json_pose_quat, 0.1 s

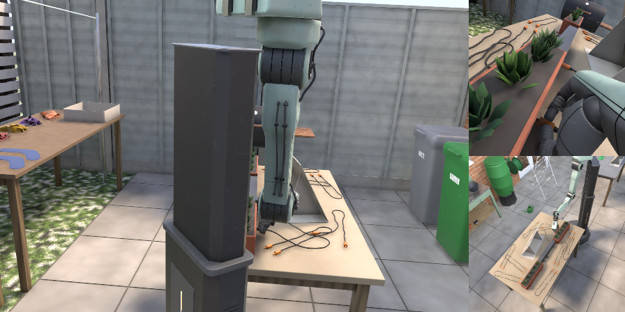R 383 428 26, -23 16 -96, 57 82 0, 0, tips 22 41 128, 25 67 131, 8 54 76, -13 52 67. Base. Camera -527 -732 803, 52 80 -30, 84 -53 5
{"arm": {"position": [0.383, 0.428, 0.026], "rotation": [0.135, -0.294, -0.945, -0.041], "gripper": 0.000, "thumb": [0.022, 0.041, 0.128], "index": [0.025, 0.067, 0.131], "middle": [0.008, 0.054, 0.076], "ring": [-0.013, 0.052, 0.067]}, "base": [0.000, 0.000, 0.000]}

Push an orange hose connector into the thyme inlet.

{"arm": {"position": [0.374, 0.432, 0.026], "rotation": [0.136, -0.310, -0.940, -0.048], "thumb": [0.027, 0.063, 0.116], "index": [0.030, 0.045, 0.114], "middle": [0.008, 0.054, 0.075], "ring": [-0.014, 0.052, 0.067]}}
